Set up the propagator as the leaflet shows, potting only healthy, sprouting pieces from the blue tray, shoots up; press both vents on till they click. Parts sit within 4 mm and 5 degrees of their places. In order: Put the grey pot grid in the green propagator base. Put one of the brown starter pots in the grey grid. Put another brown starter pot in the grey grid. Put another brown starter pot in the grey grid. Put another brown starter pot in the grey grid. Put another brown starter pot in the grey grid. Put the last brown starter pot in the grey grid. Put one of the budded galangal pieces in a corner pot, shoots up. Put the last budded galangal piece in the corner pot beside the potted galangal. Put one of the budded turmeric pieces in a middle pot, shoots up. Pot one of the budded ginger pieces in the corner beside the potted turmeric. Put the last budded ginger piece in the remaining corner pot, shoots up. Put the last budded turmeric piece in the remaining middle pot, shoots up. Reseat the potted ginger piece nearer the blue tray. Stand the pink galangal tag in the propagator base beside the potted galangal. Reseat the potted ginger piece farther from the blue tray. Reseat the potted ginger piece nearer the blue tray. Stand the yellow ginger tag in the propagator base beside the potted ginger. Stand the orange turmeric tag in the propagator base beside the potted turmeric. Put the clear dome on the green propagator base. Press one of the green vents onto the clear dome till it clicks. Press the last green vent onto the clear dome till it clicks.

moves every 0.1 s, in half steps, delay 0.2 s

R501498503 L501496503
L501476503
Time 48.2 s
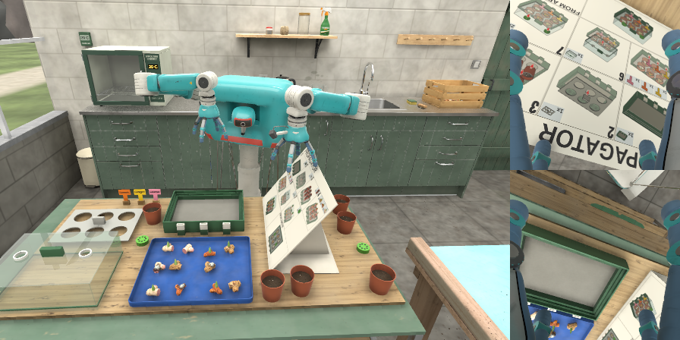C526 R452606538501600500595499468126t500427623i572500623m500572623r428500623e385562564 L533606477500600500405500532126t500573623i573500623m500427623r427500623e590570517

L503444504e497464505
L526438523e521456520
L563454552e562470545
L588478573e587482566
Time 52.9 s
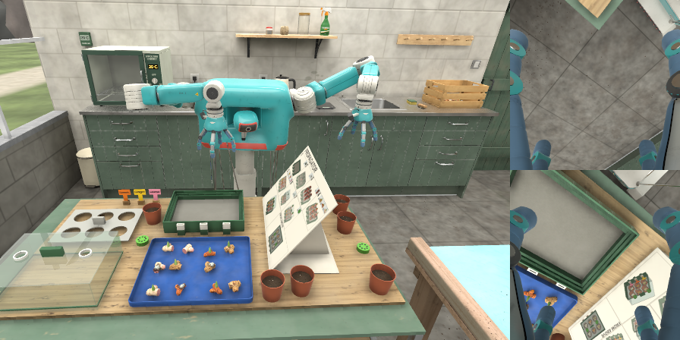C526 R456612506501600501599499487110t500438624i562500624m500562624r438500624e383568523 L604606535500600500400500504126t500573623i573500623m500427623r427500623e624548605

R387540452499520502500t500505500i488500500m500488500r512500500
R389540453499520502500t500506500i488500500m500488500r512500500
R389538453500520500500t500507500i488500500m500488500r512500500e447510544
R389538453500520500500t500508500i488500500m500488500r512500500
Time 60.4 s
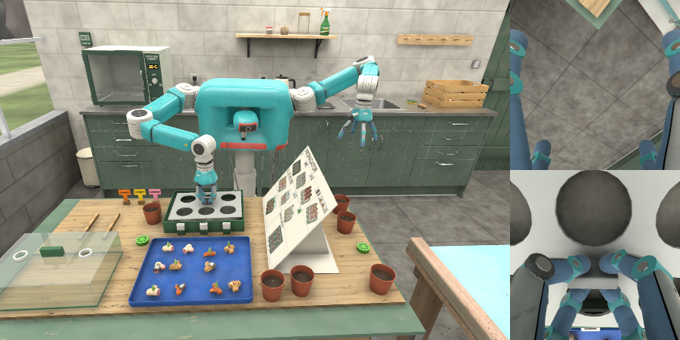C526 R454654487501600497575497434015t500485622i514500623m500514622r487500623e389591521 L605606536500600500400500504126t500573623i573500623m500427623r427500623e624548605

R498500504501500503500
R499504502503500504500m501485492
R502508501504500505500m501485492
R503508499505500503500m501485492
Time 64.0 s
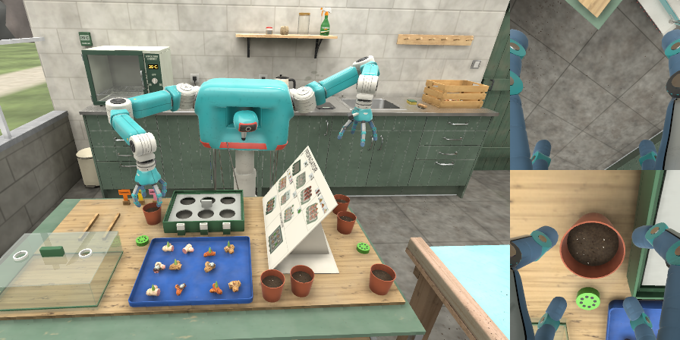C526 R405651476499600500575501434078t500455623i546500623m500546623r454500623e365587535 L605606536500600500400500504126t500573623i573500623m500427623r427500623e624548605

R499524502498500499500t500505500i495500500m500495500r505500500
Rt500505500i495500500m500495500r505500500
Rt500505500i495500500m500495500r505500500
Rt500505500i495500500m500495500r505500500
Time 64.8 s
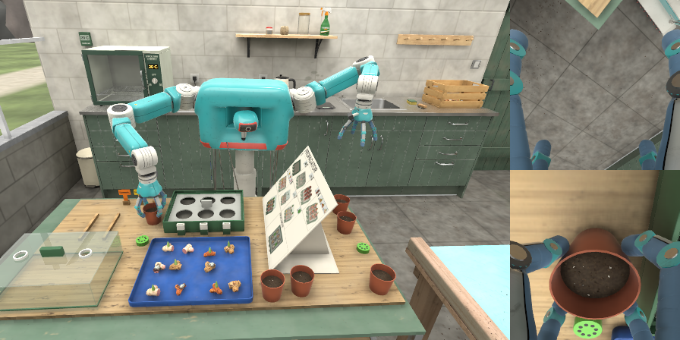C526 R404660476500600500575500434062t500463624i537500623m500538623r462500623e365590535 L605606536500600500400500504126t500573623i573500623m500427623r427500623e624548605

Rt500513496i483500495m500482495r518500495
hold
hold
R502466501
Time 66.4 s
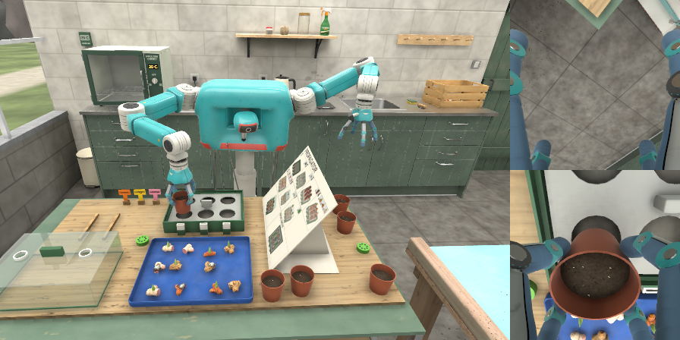C526 R434647474500600500575500433059t500464623i536500623m500536623r464500623e381586523 L605606536500600500400500504126t500573623i573500623m500427623r427500623e624549605

R499498502
hold
hold
hold
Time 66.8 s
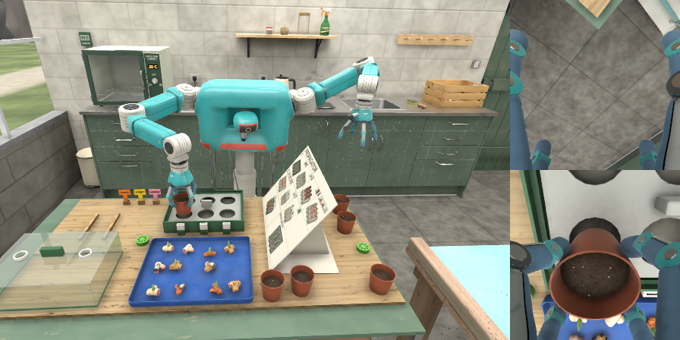C526 R434647474500600500575500433059t500464623i536500623m500536623r464500623e381586524 L605606536500600500400500504126t500573623i573500623m500427623r427500623e624549605

hold
R499498502
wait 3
R501516503
R501534503
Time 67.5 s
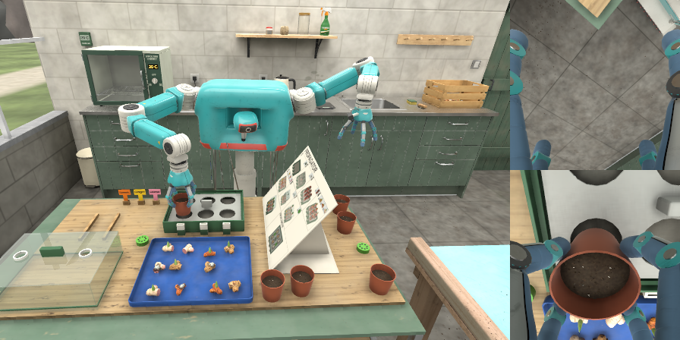C526 R433648474500600500575500434059t500464623i536500623m500536623r464500623e381587524 L605606536500600500400500504126t500573623i573500623m500427623r427500623e624549605

R500538504498500499500
R501528503
R501514503
hold
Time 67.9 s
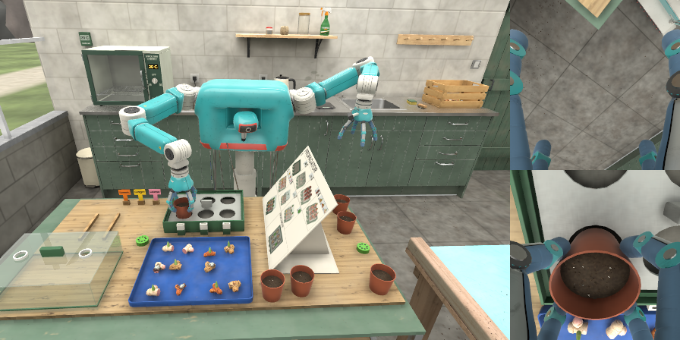C526 R434655475500600499575499433059t500464623i536500623m500536623r464500623e381591524 L605606536500600500400500504126t500573623i573500623m500427623r427500623e624549605

hold
hold
R499498502t500506499i492500498m500491498r509500498 L489518483500508500500t500492500i491500500m500509500r509500500
Rt500499500i499500500m500499500r501500500 L480540462500516500500t500488500i488500500m500512500r512500500
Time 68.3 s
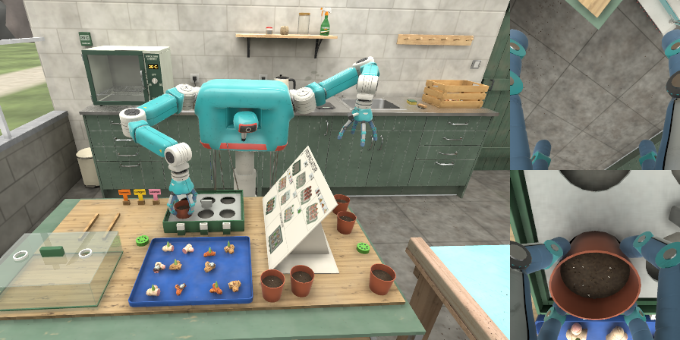C526 R434656475500600499575499433059t500464623i536500623m500536623r464500623e381591524 L605606536500600500400500504126t500573623i573500623m500427623r427500623e624549605

Rt500498500i501500500m500501500r499500500 L473558442500522500500t500489500i489500500m500511500r511500500
Rt500497500i503500500m500503500r497500500 L467566432500526500500t500491499i490500499m500510499r510500499
R500496500t500497500i504500500m500504500r496500500e504490497 L462572427500528500500t500494500i489500500m500511500r511500500
R500490500t500493500i508500500m500508500r492500500e500488500 L462574427500528500500t500495500i489500500m500511500r511500500
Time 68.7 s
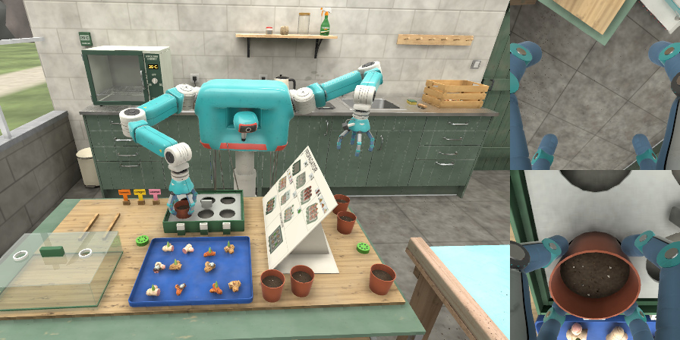C526 R434656475500600499575499433063t500462623i538500623m500538623r462500623e381591524 L599618524500600500402500520106t500560623i560500623m500440623r440500623e629555589

R499466502t500492500i508500500 L462574427500528500500t500495500i495500500m500505500r505500500
R496440507t500494500 L463572430497528501500t500494500i495500500m500505500r505500500
R481414519m500503500r497500500 L466566433497526501500t500495500i499500500m500501500r501500500
R464408537 L470560443500524500500t500495501i485500499m500515499r515500499
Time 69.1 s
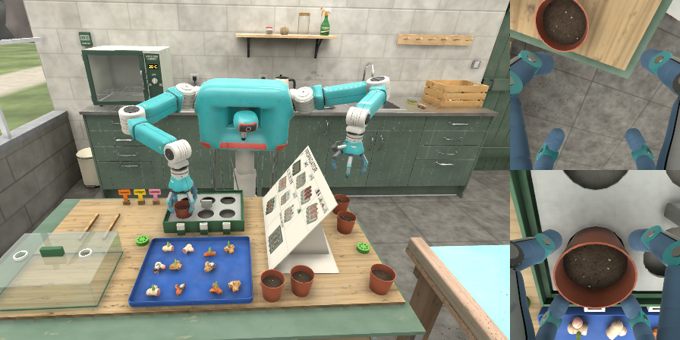C526 R433649475500600499575499433078t500454623i545500623m500545623r455500623e380587524 L591635507500600500408500540090t500553623i550500623m500450623r450500623e629567566

R447418555 L476544457498518499500t500500499i498500500m500502500r502500500
R434432567 L484528471498512499500t500497500i495500500m500505500r505500500
R429444573502500501500 L492512486i505500500m500495500r495500500
R424454577 Lt500498500
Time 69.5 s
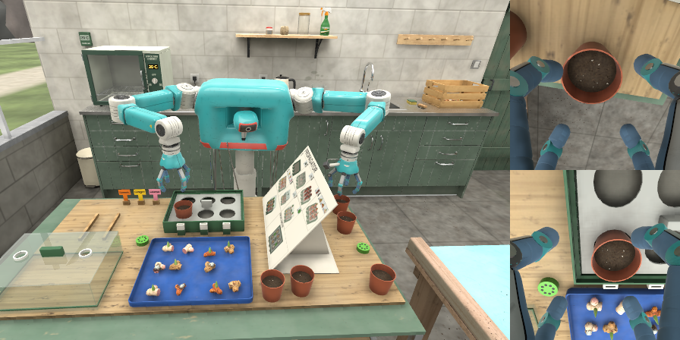C526 R422632485500600498575499434080t500454623i546500623m500546623r454500623e367577533 L586646496500600501415500553080t500550623i544500623m500456623r456500623e626577554

R423462579
R423462579503500499500e437462591
R423462579e445458597
R424464577
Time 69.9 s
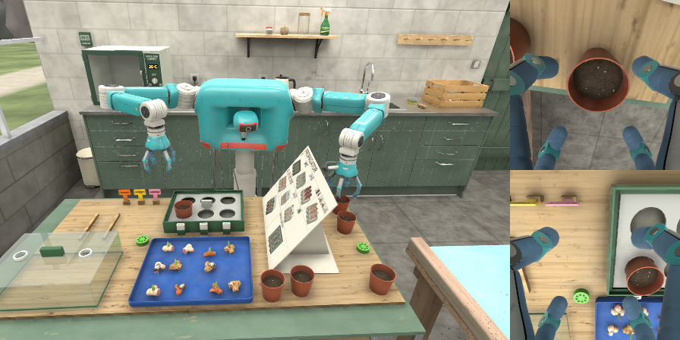C526 R405623502500600499575499434080t500454623i546500623m500546623r453500623e351570551 L585647496500600500415500553081t500548623i547500623m500453623r453500623e625577553

R429466573
R435468565
R450476550
R467482535
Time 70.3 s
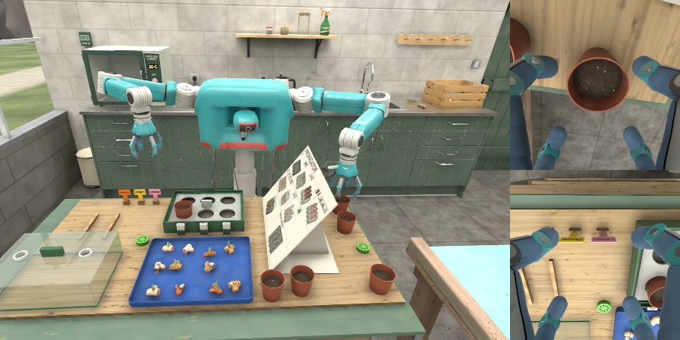C526 R389616518500600499575499434080t500454623i546500623m500546623r453500623e343561574 L585646496500600500415500553081t500548623i547500623m500453623r453500623e625577553

R483490518502502501500
R494496506
hold
hold
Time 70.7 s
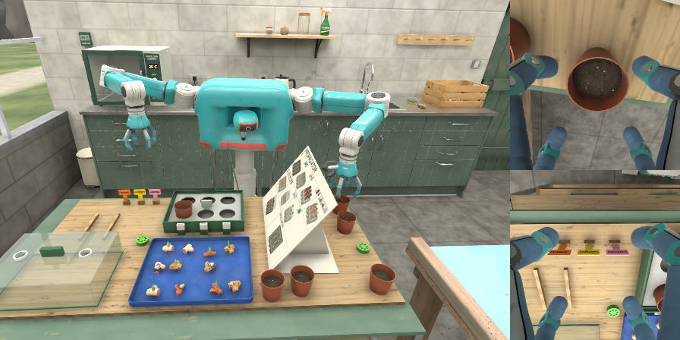C526 R385614523500600500574500433080t500454623i546500623m500546623r453500623e342559581 L585646496500600500415500553081t500548623i547500623m500453623r453500623e625577554

L503530504t500496500i496500500m500504500r504500500
L505558507499502502500t500495500i495500500m500505500r505500500
L505560507t500495500i495500500m500505500r505500500
L504548505t500495500i495500500m500505500r505500500e498512495
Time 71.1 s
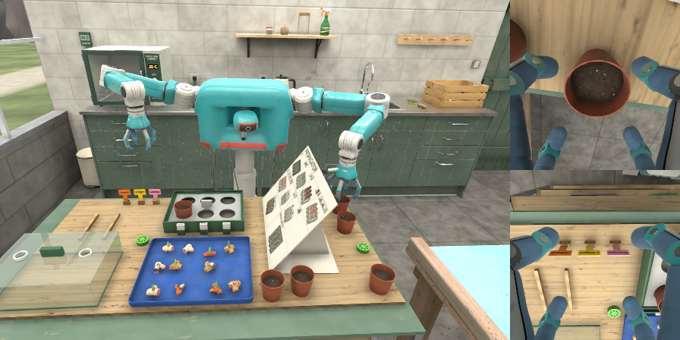C526 R385614523500600500574500433080t500454623i546500623m500546623r453500623e342559581 L586653497500600500415500553076t500545623i545500623m500455623r455500623e625580553

L501526503t500495500i495500500m500505500r505500500e497508496
Lt500495500i495500500m500505500r505500500e500506500
Lt500495500i495500500m500505500r505500500
Lt500495500i495500500m500505500r505500500
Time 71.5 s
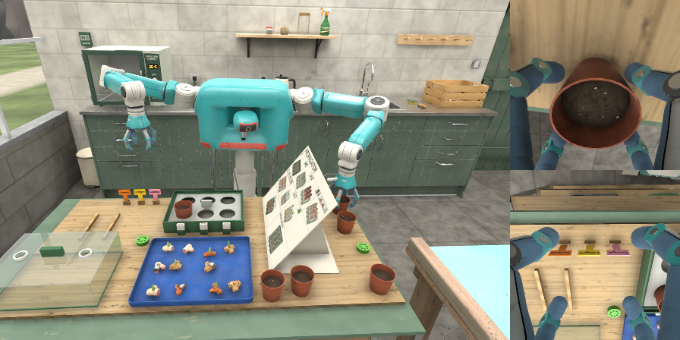C526 R385614523500600500574500433080t500454623i546500623m500546623r453500623e342559581 L586660497500600500416500554065t500539623i540500623m500460623r460500623e625582553

Lt500495500i495500500m500505500r505500500
Lt500498500i497500500m500503500r503500500
Lt500494498i491500498m500510498r509500498
Lt500489497i484500496m500516496r516500496
Lt500487496i482500495m500518495r518500495
Lt500488497
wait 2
L499462502
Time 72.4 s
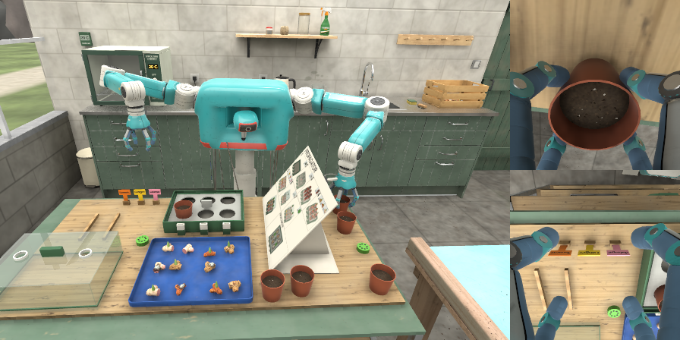C526 R385614523500600500574500433080t500454623i546500623m500546623r453500623e342559581 L586660497500600500416500554058t500536623i536500623m500464623r464500623e625582553

L500424500
L500396500
L499378502
L497370501
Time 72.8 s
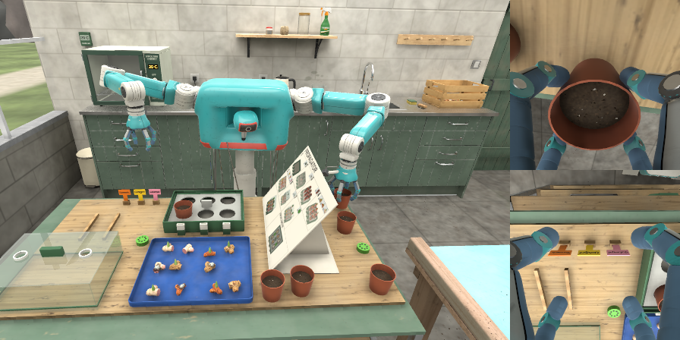C526 R385614523500600500574500433080t500454623i546500623m500546623r453500623e342559581 L586646497500600500416500554058t500536623i536500623m500464623r464500623e626576555

L496372500500502500500
L496372500500504500500
L494370499e488458493
L490370497501502498500
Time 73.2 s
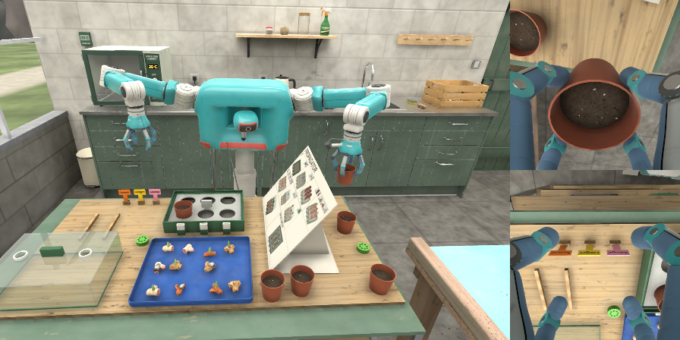C526 R385614523500600500574500433080t500454623i546500623m500546623r453500623e342559581 L585618497500600499417500555058t500536623i536500623m500464623r464500623e626567557

L481376497501504498500
L458390493500504500500
L429412489
L401446485500504500500e447468435
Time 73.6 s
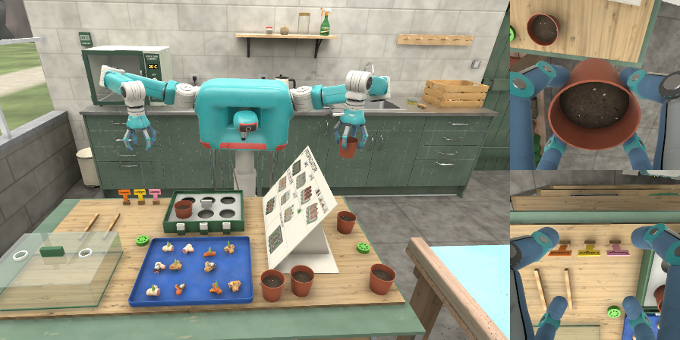C526 R385614523499600500574500433080t500454623i546500623m500546623r453500623e342559581 L580592496500600499418500557058t500536623i536500623m500464623r464500623e621560552

L383476480e438466434
L375490480500502500500e429468434
L375496480500502500500e423478433
L376506480500504500500e419488435
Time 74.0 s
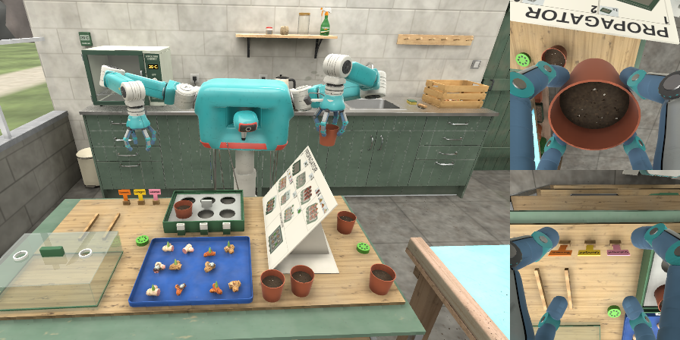C526 R385614523499600500574500433080t500454623i546500623m500546623r453500623e342559581 L556584492500600500419500559058t500536623i536500623m500464623r464500623e608553537

L378520481
L380534482499504502500
L384544483
L392556485500502500500
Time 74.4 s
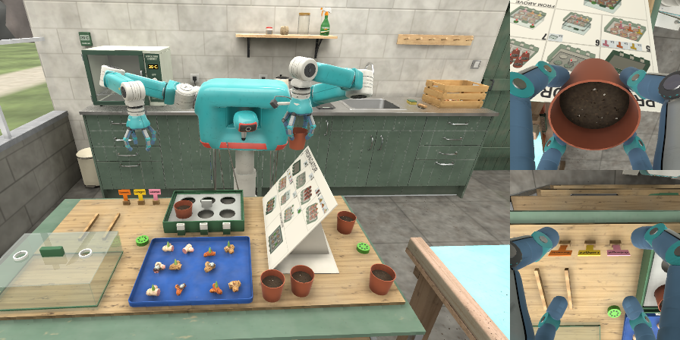C526 R385614523499600500574500433080t500454623i546500623m500546623r453500623e342559581 L529589487500600500421500561058t500536623i536500623m500464623r464500623e589552523

L397566485500504500500
L403574486
L407578486497504501500
L409584487
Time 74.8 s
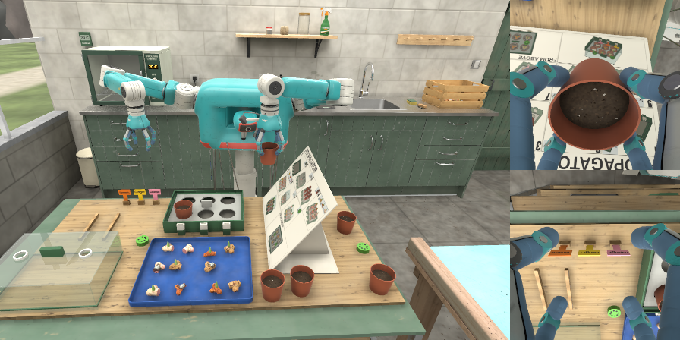C526 R385614523499600500574500433080t500454623i546500623m500546623r453500623e342559581 L505604483500600501422500563058t500536623i536500623m500464623r464500623e569559514

L411584488499502502500
L413588489499504502500
L420590488
L435594490499504502500
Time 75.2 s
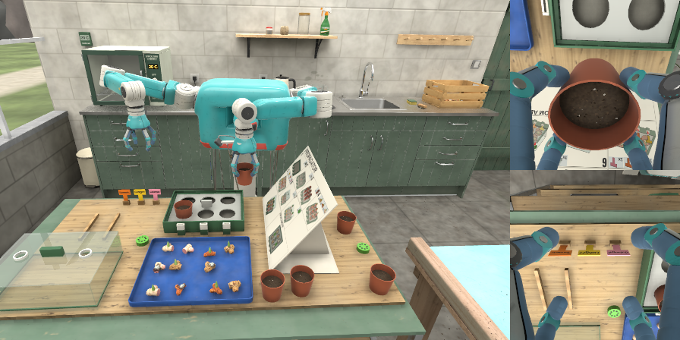C526 R385614523499600500574500433080t500454623i546500623m500546623r453500623e342559581 L486623479500600500424500565058t500536623i536500623m500464623r464500623e550570511

L453594495
L474576497
L493552501
L499526502
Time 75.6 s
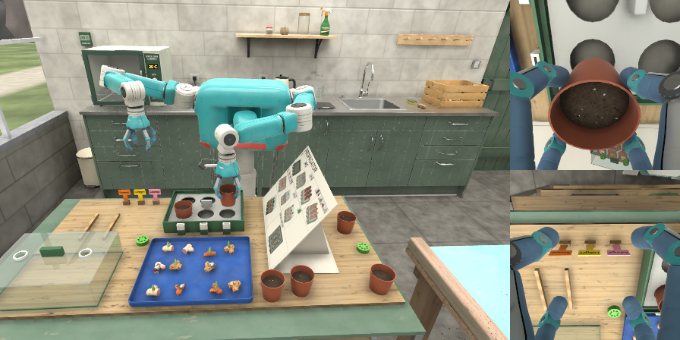C526 R385614523500600500574500433080t500454623i546500623m500546623r453500623e342559581 L474643477500600501425499566058t500536623i536500623m500464623r464500623e537581512

hold
hold
L502496501
hold
hold
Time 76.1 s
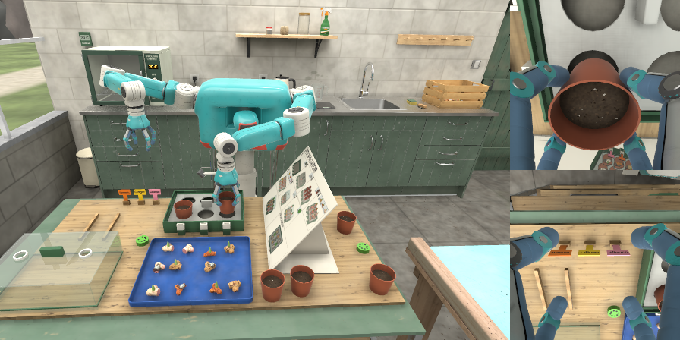C526 R385614523500600500574500433080t500454623i546500623m500546623r453500623e342559581 L474647477499600500425499566058t500536623i536500623m500464623r464500623e537584512

L500516500
L500536500
L500540500501500498500
L500530500
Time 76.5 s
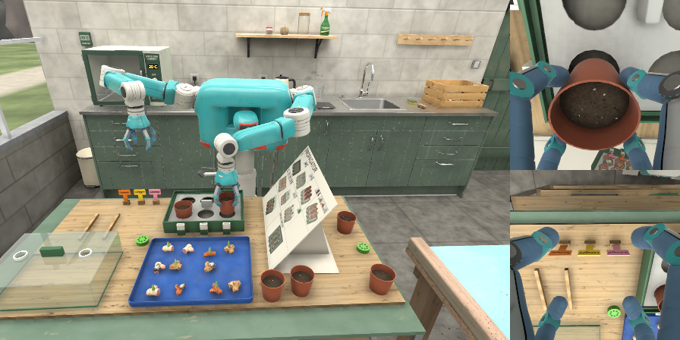C526 R385614523500600500574500433080t500454623i546500623m500546623r453500623e342559581 L475650477499600500425499566058t500536623i536500623m500464623r464500623e536586513

L500514500
hold
hold
hold
